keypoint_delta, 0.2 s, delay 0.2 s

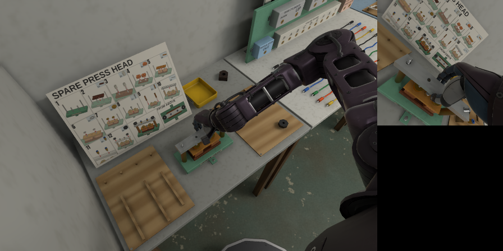R 13 630 416, 0 100 0, -59 0 81, 26, tips 13 20 104, 20 59 105, 5 59 105, -9 36 47, -18 35 42. Base. Camera 741, -5 81 58, 100 6 0

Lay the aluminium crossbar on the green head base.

R500504500493500512510500488t502529489i498484495m499485494r500500500l500500500 B500500500
